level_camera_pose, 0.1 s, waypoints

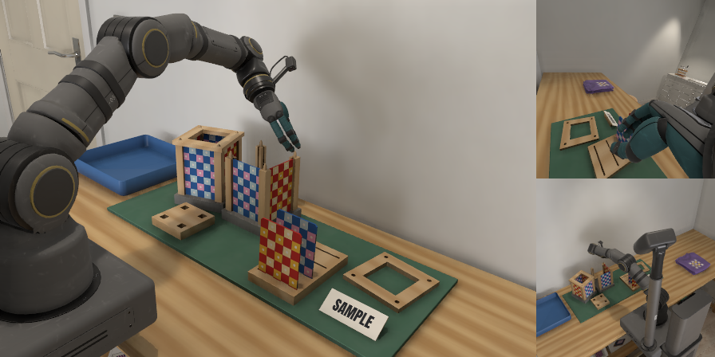R 60 322 888, 56 82 -11, -10 -6 -99, 17, tips 13 24 105, 18 54 106, 4 54 106. Base. Camera 559, 1 41 91, 100 -3 0
R515580472556582489490494401017t500500500i500500500m500500500 B500500500

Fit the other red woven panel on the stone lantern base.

R514578463551584482475494403017t500501500i500499500m500499500 B501501500
